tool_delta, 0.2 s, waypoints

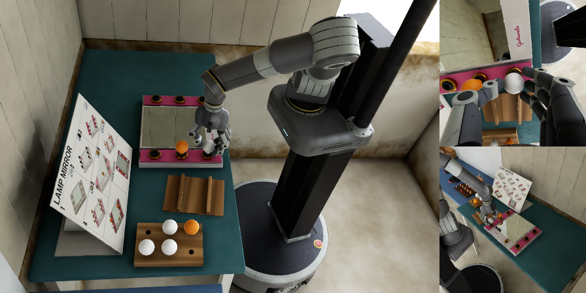R 68 988 924, -1 100 0, 99 1 -13, 41, tips 0 -30 176, 30 27 178, 0 34 178, -30 28 178. Base. Camera 1923, 8 73 68, 99 -11 0

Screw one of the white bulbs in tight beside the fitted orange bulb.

R501501501499500556498t500501500i500500500m500499500r500500500 B500500500
